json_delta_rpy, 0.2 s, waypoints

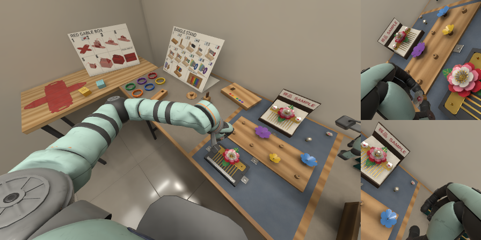R 422 -324 992, 0 0 -100, 76 -64 0, 16, tips 14 19 90, 14 59 92, 5 37 62. L 428 -27 886, 0 1 -100, -69 72 1, 2, tips 15 -27 91, 15 -48 91, 5 -37 55. Base. Camera 162 25 1316, 57 24 -79, 32 -94 -6

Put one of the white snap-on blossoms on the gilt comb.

{"right": {"position": {"x": 0.0, "y": 0.3, "z": 0.1}, "rotation": {"roll": -0.1, "pitch": -0.1, "yaw": -0.6}, "grip": 0.21, "thumb": {"thumb_x": -0.8, "thumb_y": -0.8, "thumb_z": 0.3}, "index": {"index_x": -0.3, "index_y": -0.8, "index_z": -0.1}, "middle": {"middle_x": 0.0, "middle_y": 0.0, "middle_z": 0.1}}, "left": {"position": {"x": -4.9, "y": -11.5, "z": -26.5}, "rotation": {"roll": -0.2, "pitch": 0.0, "yaw": 3.0}, "grip": 0.00, "thumb": {"thumb_x": -0.3, "thumb_y": -2.2, "thumb_z": -1.8}, "index": {"index_x": 0.9, "index_y": 2.3, "index_z": -1.2}, "middle": {"middle_x": -0.1, "middle_y": 0.0, "middle_z": 0.7}}, "base": {"forward": 0.1, "left": -0.2, "turn_left": 0.0}}
